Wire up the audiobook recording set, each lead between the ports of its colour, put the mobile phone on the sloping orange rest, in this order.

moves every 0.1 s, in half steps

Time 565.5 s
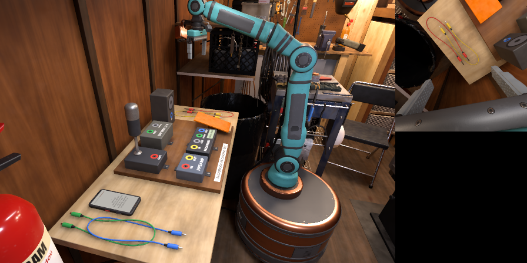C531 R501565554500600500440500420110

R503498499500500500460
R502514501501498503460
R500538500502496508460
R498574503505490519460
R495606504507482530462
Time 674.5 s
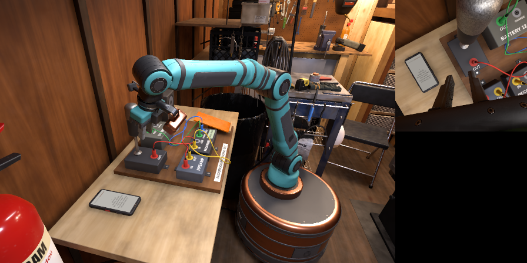C531 R456602409481596523548489587028

R434586382467466461500
R420584393469464467500
R410578410475468475500
R406568431483478482500
R409558449489486491500
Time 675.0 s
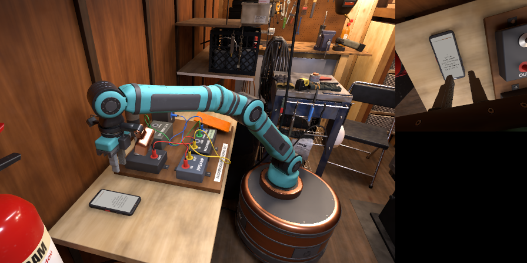C531 R438619389499600502525499597028

R420552463
R430552473
R452548482
R475544492
R494526499
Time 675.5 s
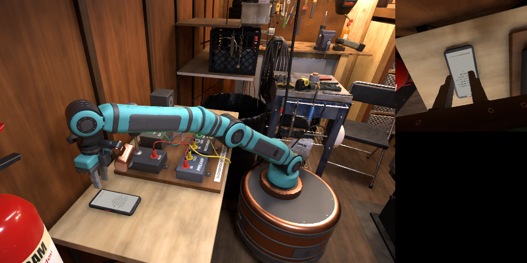C531 R425630384500600500523500597028

hold
hold
hold
hold
R503510502500500500540
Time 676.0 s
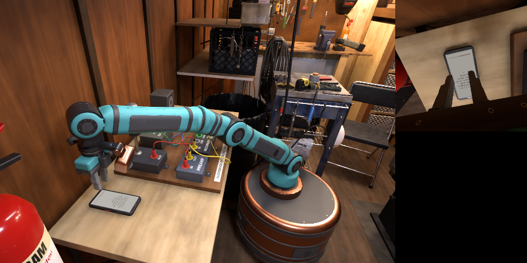C531 R425631384500600500523500597028

R503522502500500500540
R503532502500500500540
R503534502500500500540
R503534502500500500532
R503534502
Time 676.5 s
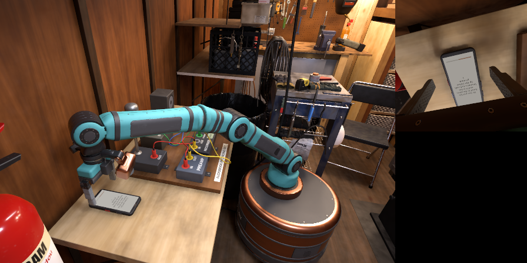C531 R425638384500600500523500597103

R503532502
R503534502
R504536500
R504536500
R504530500
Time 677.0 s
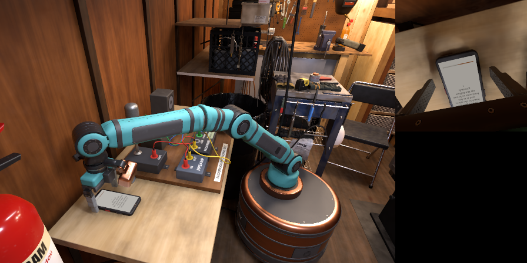C531 R425647384500600500523500597103

R502522501
R502510501
hold
hold
hold
R503498499500500500460
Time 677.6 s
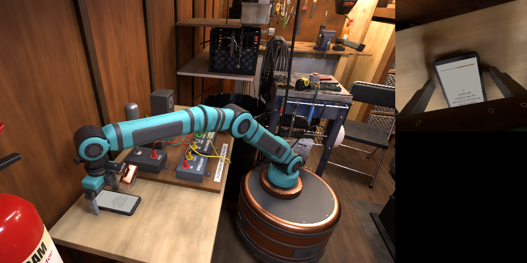C531 R425649384500600500523500597103

R503498499500500500460
R503498499500500500460
R503496502499500502460
R503496502499500502490
R503496502499500502490
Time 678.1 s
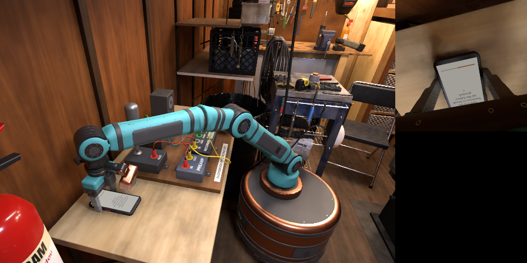C531 R425649384500600500523500597077

R503482499500500500490
R506460499
R523428497500506500500
R550400498502520501500
R579382494501534503500
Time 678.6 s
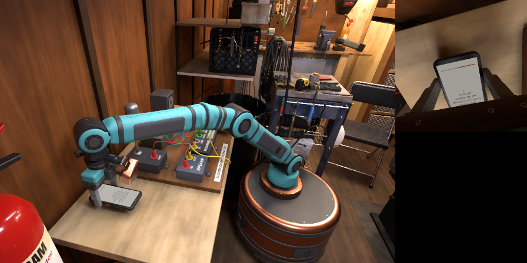C531 R428640384500600500527500596077

R601380492499548502500
R616384491499556502500
R624388494497562501500
R627390500498568499500
R629394508498572499500
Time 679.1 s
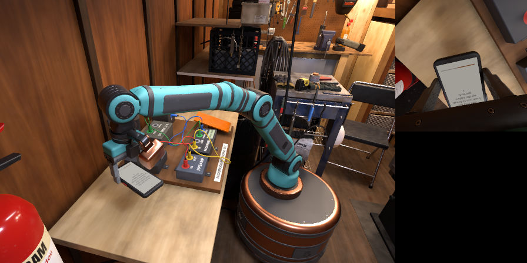C531 R452615382498600500565501576077

R627398522499576497500
R630402533499578497500
R627408550499582497500
R625416567498584499500
R618426586498586499500
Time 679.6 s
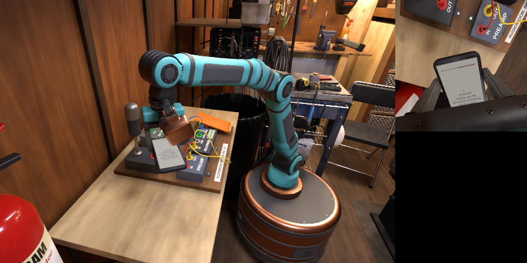C531 R480595390500600501597500525077

R609438605499586502500
R597452621499586502500
R588466631500586504500
R579476640499586509500
R571484644500586512500
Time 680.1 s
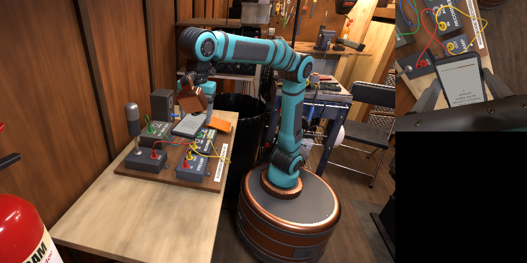C531 R501586416498600501591502459077

R565492647499582513500
R561500650496580514500
R555508651495578516500
R551516653494576517500
R548524651494574517500
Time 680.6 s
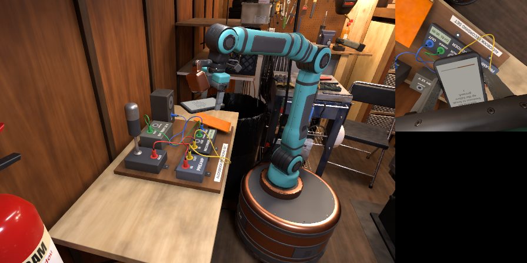C531 R515587449488599502550508414077

R546532650492570516500
R547542646492568516500
R547556641492564514500
R545574633493560512500
R543592620491554511500
